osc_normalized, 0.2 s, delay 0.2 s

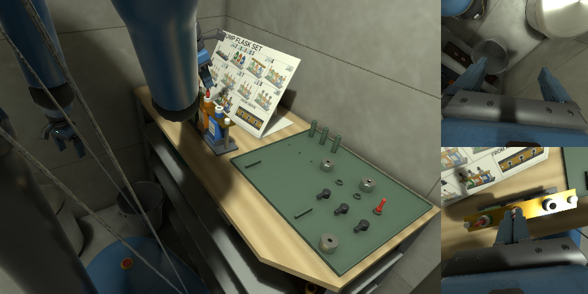R 498 94 912, 31 -14 -94, -41 -91 0, 7. L 144 510 607, 0 0 -100, -30 95 0, 94. Base. Camera -111 -480 1290, 61 51 -61, 66 -75 2

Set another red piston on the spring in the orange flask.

[-0.002, -0.003, -0.062, 0.000, 0.000, 0.000, 0.92, 0.000, 0.000, 0.000, 0.000, 0.000, 0.000, -1.00, 0.000, 0.000, 0.000]
